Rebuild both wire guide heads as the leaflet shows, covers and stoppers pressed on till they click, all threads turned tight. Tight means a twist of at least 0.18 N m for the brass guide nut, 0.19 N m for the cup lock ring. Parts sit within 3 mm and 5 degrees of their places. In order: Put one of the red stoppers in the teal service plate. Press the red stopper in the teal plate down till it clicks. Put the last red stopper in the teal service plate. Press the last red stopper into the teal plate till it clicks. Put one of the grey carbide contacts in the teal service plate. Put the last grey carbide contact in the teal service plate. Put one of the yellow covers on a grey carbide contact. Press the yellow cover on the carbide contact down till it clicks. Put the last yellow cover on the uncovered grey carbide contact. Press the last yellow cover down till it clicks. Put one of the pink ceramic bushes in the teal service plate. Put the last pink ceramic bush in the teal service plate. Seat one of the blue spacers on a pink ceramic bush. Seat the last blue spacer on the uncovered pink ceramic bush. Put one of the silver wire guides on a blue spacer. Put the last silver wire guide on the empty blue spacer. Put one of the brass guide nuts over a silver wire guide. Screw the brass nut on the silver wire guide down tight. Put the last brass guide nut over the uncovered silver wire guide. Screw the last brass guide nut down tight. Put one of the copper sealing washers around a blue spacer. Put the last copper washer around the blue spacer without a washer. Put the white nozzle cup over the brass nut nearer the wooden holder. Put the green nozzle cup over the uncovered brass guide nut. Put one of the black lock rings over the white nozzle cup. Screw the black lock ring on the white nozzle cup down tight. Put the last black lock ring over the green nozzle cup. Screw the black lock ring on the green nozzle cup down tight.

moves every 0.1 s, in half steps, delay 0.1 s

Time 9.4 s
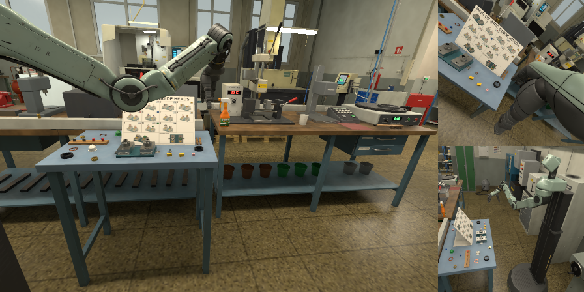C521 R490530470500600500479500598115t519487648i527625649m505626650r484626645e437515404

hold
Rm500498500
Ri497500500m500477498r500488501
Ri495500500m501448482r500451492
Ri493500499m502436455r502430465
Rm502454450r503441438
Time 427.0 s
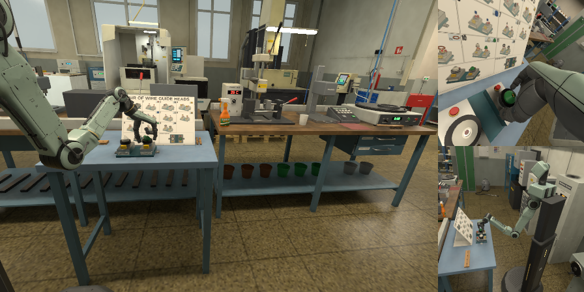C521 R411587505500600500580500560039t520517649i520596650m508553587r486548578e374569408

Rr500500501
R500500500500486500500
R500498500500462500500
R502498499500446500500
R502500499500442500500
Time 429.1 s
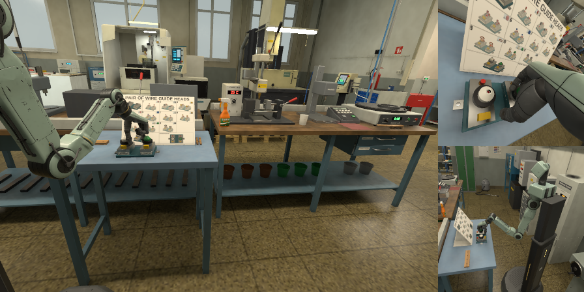C521 R401587502500600499546501589036t520516649i521591650m508552590r487548580e373571400

R563500487
R555500463i497499500
R531500448i498496500
R506500442i499494500
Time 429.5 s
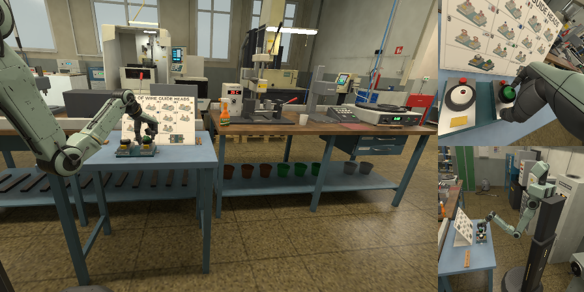C521 R411587502500600500546500589041t520517649i520602650m508552590r487548580e377571401

R480500449i501495500
R457500465i501495500
R443502488
R436502514i501497501
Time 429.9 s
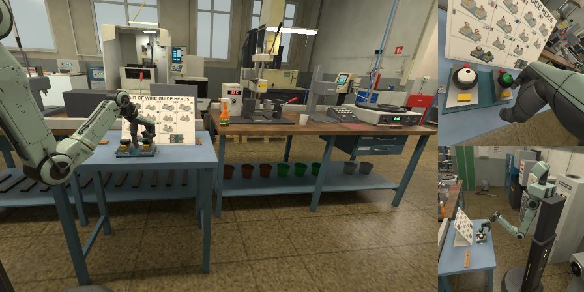C521 R410587490500600500547500588039t520516649i518597650m508552590r487548580e373573391

R446500538i501502501
R467500556i501504501
R495502557i500506500
R524500551i500507500
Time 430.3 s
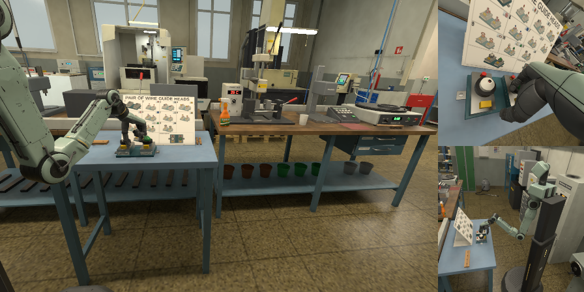C521 R399587496500600500546500589036t520516649i520590650m508552589r487548580e372572394

R544498534i499506500
R560498512i498506500
R561500488
R553500465
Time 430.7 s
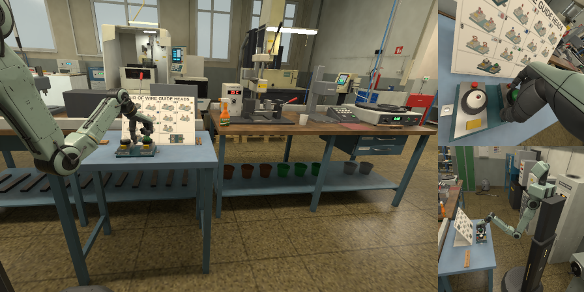C521 R406587504500600499545501589040t520516649i521600650m508552590r487548580e375570402

R533500447i499496500
R506498442i500494500
R479500452i500494500
R458502467i501494499
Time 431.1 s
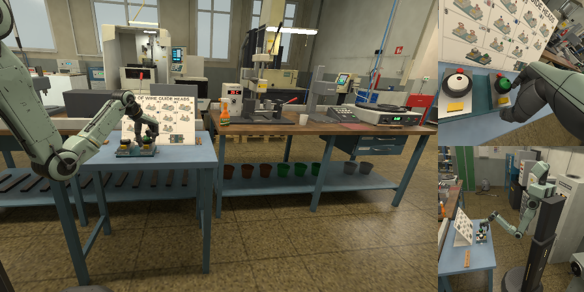C521 R414587494500600500546500589041t520516649i518600650m508552590r487548580e376572396

R443502488i502494499
R437500513i501496500
R446500538i501502501
R468500555i500504501
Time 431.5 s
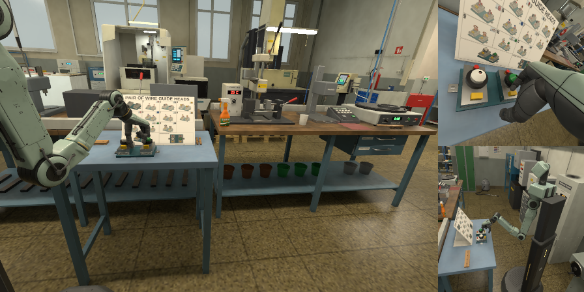C521 R403587490500600500547500588036t520516649i519591649m508552590r487548580e372573390

R494502555
R522502550i500508501
R544500534i499507500
R560500512i499507500
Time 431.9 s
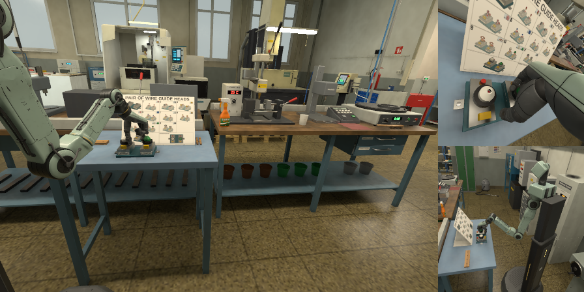C521 R400587501500600499546500589036t520516649i521591650m508552590r487548580e373571400

R553500498i498504500
R529498494i498499500
Ri498497500
Ri499496500
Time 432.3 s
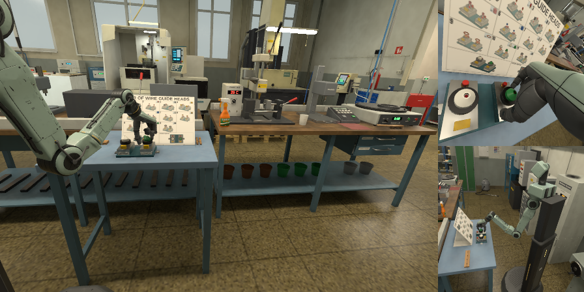C521 R410587503500600500546501589041t520516649i520601650m508552590r487548580e376570402

Ri500495500
Ri501494500
R502500499
R509500488i501493499
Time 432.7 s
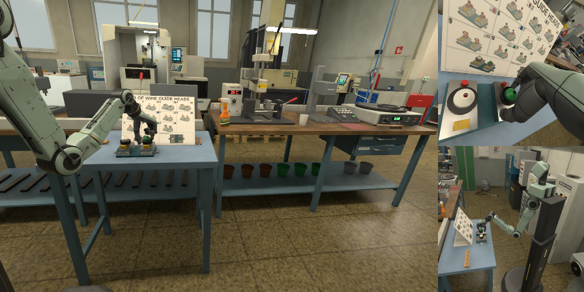C521 R410587503500600500546500589041t520516649i518600650m508552590r487548580e376570402

R525500468
R525502449i501492499
R506502442i501491500
R480502449i501491500
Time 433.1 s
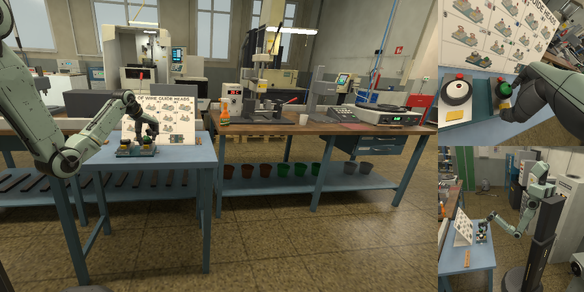C521 R414587498500600500546500589040t520516649i519599649m508552590r487548580e376571398

R456500464
R443502488
R440502514
R449500536i501503501
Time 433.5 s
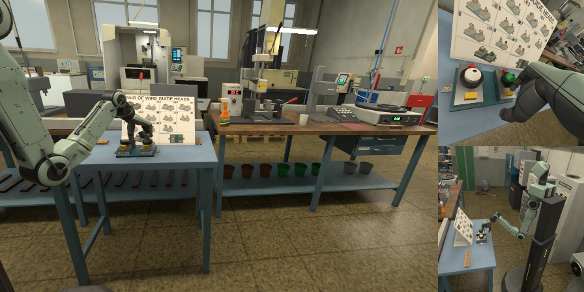C521 R407587489500600500547500588035t520516649i519589649m508552589r487548580e372573390

R470500550i501504501
R495500553i500506501
R522498550i499507501
R543498535i499506500
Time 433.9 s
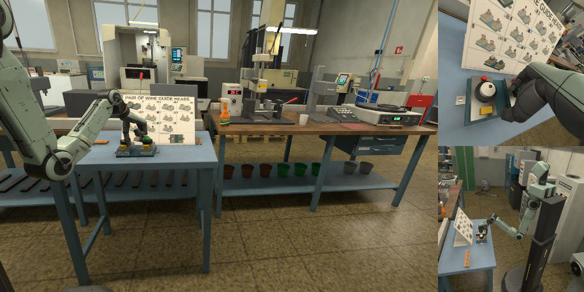C521 R399587499500600499546500589036t520516649i521590650m508552590r487548580e372572397

R560500512i498507500
R562500485
R556500461
R533500447i498496500
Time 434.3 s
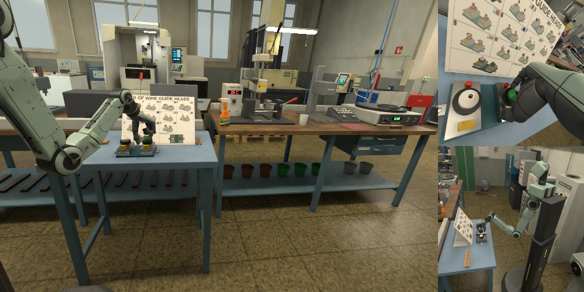C521 R410587503500600500546500589041t520516649i520601650m508552590r487548580e376570402

R506500442i499494500
R480500449
R459502464i501495499
R445502487i501494499
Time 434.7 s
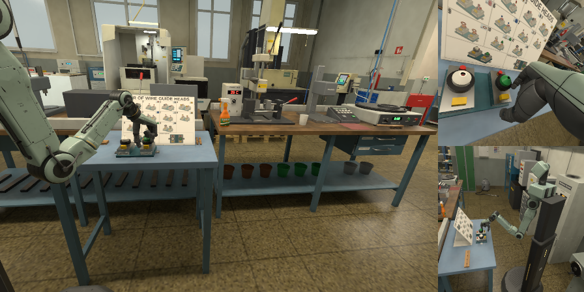C521 R412587492500600500547500588040t520516649i518599650m508552590r487548580e374572393

R437502513
R446504538i501501500
R466504554i501502501
R496502554i501505501
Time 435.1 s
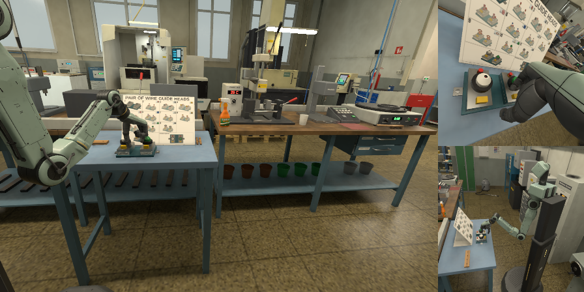C521 R401587493501600500547500588036t520516649i519590649m508552590r487548580e372573392

R525500548i500506501
R544498534i499505500
R557498512i498505500
R562502485i497505500
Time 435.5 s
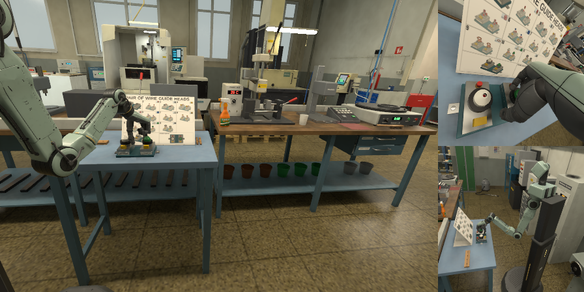C521 R403587503500600500546500589037t520516649i522593650m508552590r487548580e374571402

R557504462
R534502448i499496500
R506500442i500494500
R480500449i500494500
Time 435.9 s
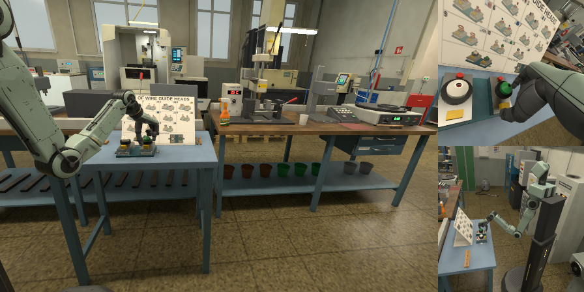C521 R414587497500600500546500589041t520516649i518601650m508552590r487548580e376571398

R457502465i501495500
R446502489i501496500
R439502515
R434502541i502492501
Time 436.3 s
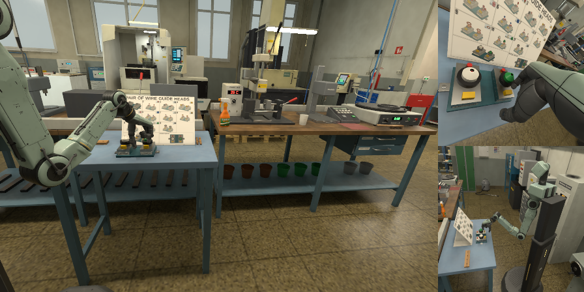C521 R409587489501600500549499587041t520516649i518600650m508552590r487548580e372573390

R447504562
R473504552498494501500i501503501
R490500525i500504500
R506498517
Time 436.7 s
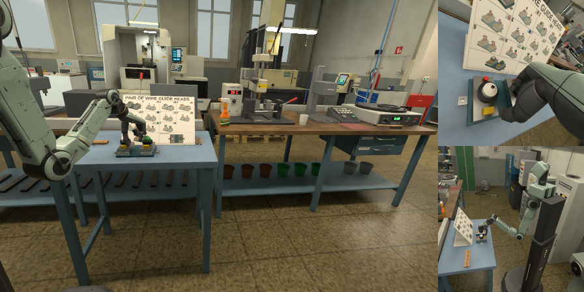C521 R397587499501600499546500589037t520516649i520592651m508552590r487548580e372572396

R528498537
R550500542
R569502523
R562500501
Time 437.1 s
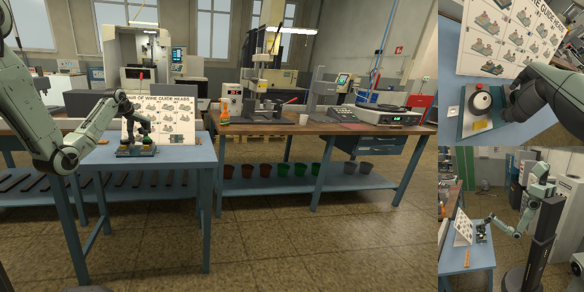C521 R401587504500600500546500589038t520516649i520595650m508552590r487548580e375570403

R532498494i500501500
hold
R497500499
hold
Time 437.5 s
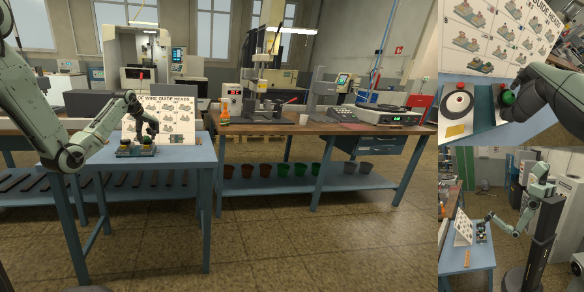C521 R412587505500600500545500589038t520516649i520595650m508552590r487548580e377569405

hold
hold
hold
R500504500t500502500i500498500
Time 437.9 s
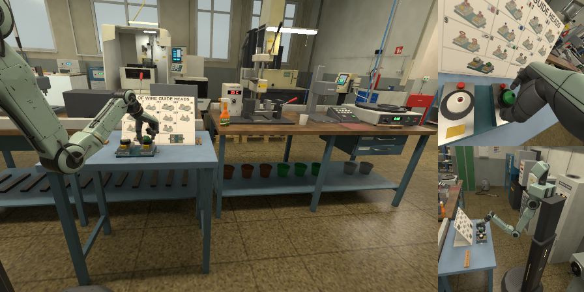C521 R412587505500600500546500589038t520516649i520596650m508552590r487548580e377570404

R498510501t500504500i500496500
R500508500t500514498i501486498m500500497r500500498
Rt500502500i500498500m500501500r500500501
Ri499500500m500500501r500500501
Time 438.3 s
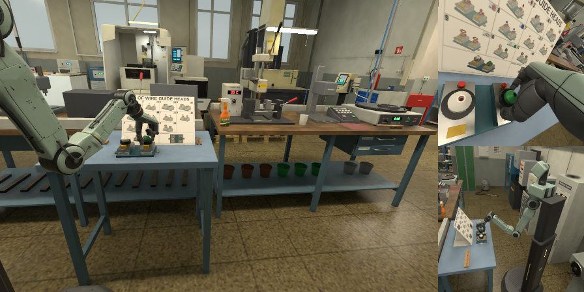C521 R411589505500600500546500589031t520521648i520590650m508552589r487548579e377570404

Rt500509499i501489498m500499500r500500499
Rt501522496i503476495m500500496r500500496
Rt502530493i504469492m500500496
Rm500500496r500500496
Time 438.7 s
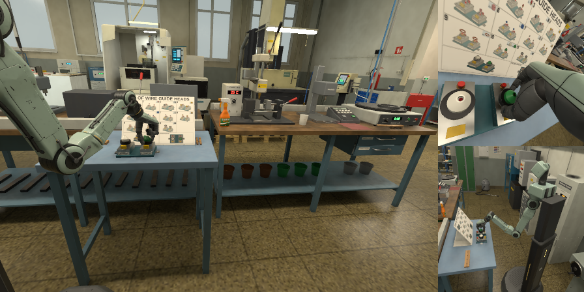C521 R412589505500600500546500589027t520524648i520588650m508552586r487548577e377570404

Rt502530492i505470492m500500496r500500497
Rm500500496r500500497
Rm500500496r500501497
hold
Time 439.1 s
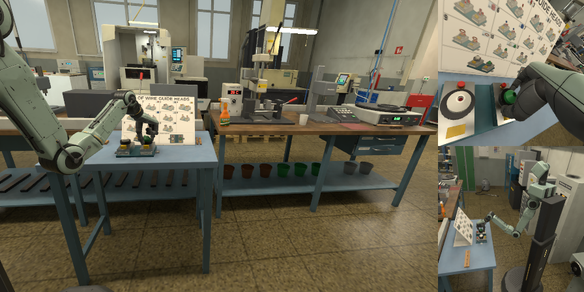C521 R412589505500600500546500589027t520524648i520588650m508552582r487548573e377570404

R500500500500500500500m500500496r500501497
R500500500500506500500
R500500500500530500500m500501497r500501497
R500500500500556500500
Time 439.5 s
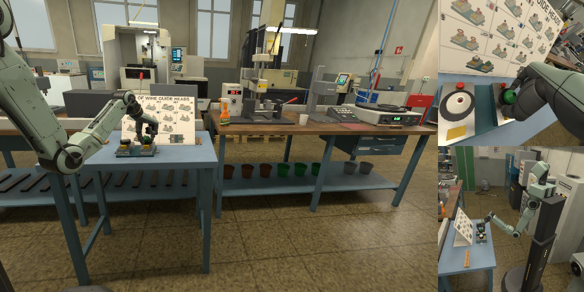C521 R412589505500600500551500586026t520525648i521588650m508552577r487550570e377570404

R500500500500570500500
R500500500499574498500t508529493m500501499r500502499
R501500497499576498500
R501500497497574499500t515529493
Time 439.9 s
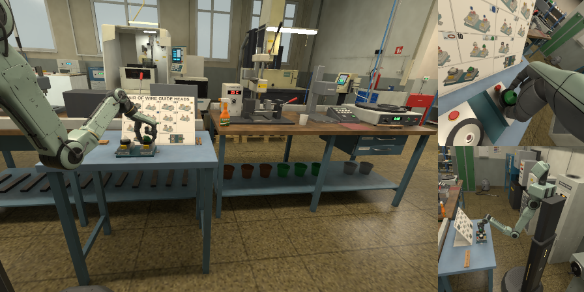C521 R412589505500600500587500550026t510526647i523587650m508554576r486551568e374569408

R497498502500546500500t517529493
R494498506500518500500
Rt521528493
hold
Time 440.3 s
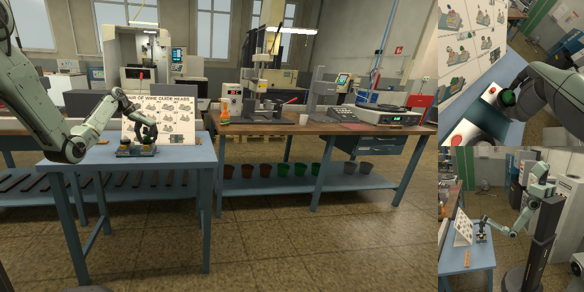C521 R412589504500600500597500523024t508527647i522586650m508554575r486552567e373566415

Rt516523496i501477494
R493498511t505508499i501492498
Rt497499500i502501500
Rt497498500i502501500
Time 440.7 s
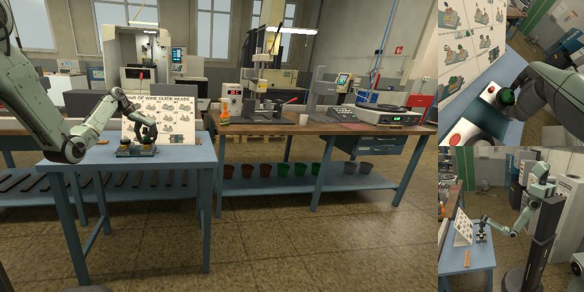C521 R412589504500600500597500522023t510527647i521586650m508554575r486552567e373566415

Rt499498500i502500500
Rt501499500i501499500
Rt501498500i500501500
Rt505492500i500505500m500499503r500499503
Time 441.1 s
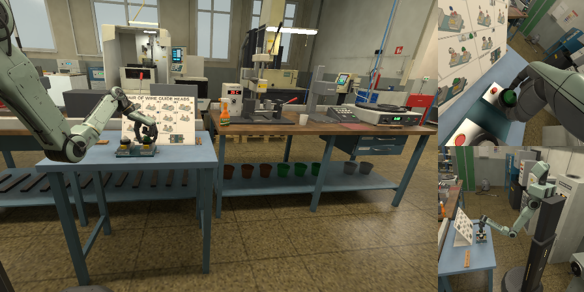C521 R411589505500600500597500523028t507524647i522590650m508554575r486552567e372566416

Rt509490501i498508500m500499507r500499506
Rt509494501r500499506
Rt507498501i498502500m500500507r500499506
Ri499499500m500500507r500498505
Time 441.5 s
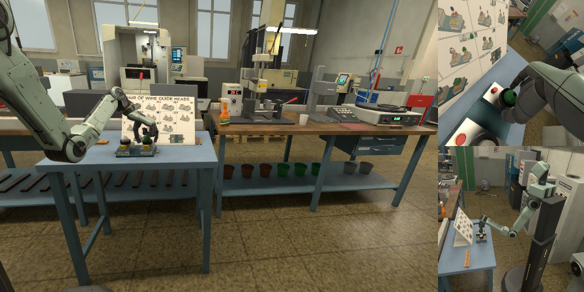C521 R411589505500600500597500523040t515516648i521597650m508553581r487551573e372566416

Rm500499506r500498505
hold
Rt501501500m500500502
Rr500500501
hold
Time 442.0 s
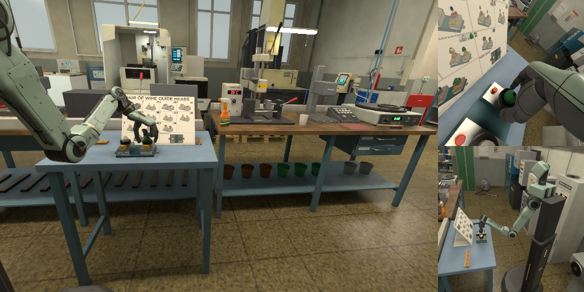C521 R411589505500600500597500523039t519516648i520596650m508552589r487549579e372566416

hold
R500490500
R502478499
R503458493500498500500
R506440482503496501500
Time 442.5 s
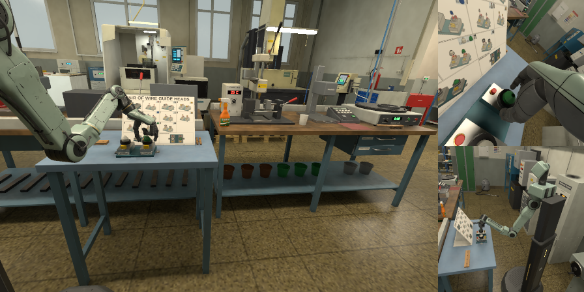C521 R411586505500600500597500523039t520516648i520596650m508553590r487549580e373566416

R514434458509492504500
R522438432512486504500
R527446415515484505500
R530452408519482507500
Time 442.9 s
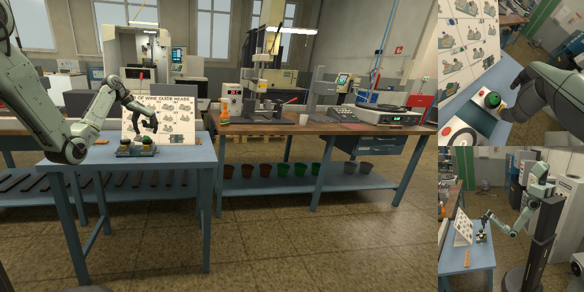C521 R413574499499600505596500528039t520517648i520596650m508553590r487549580e374567412

R527460415517482508500
R524466429513486506500
R518476449509490504500
R509484469504494502500
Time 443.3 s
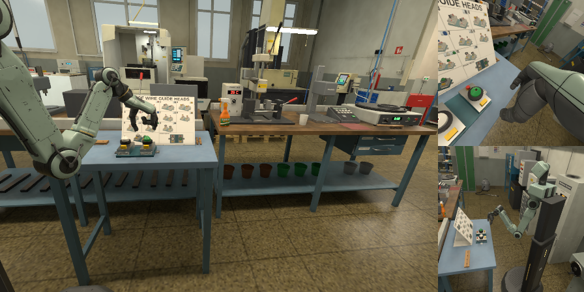C521 R420563479492598519591500541039t520517648i520596650m508553590r487549580e376571398

R505494485501496502500
R502498496
hold
hold
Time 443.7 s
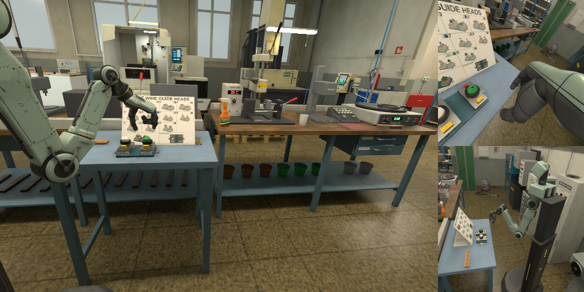C521 R421561474490597521590500545039t520517648i520596650m508553590r487549580e377572395

hold
hold
hold
hold
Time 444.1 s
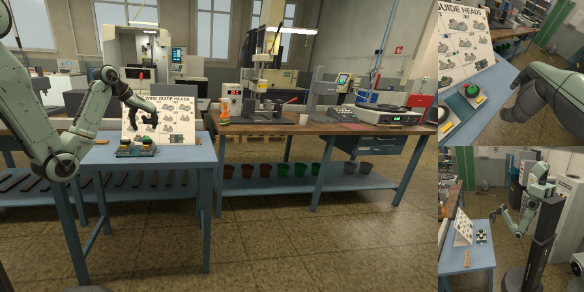C521 R421561474490597521590500544039t520517648i520596650m508553590r487549580e377572395

hold
hold
hold
hold
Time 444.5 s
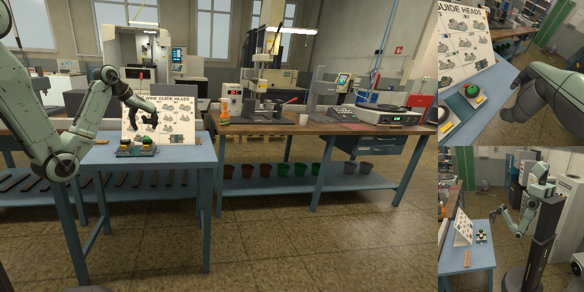C521 R421561474490597521590500544039t520517648i520596650m508553590r487549580e377572395

done
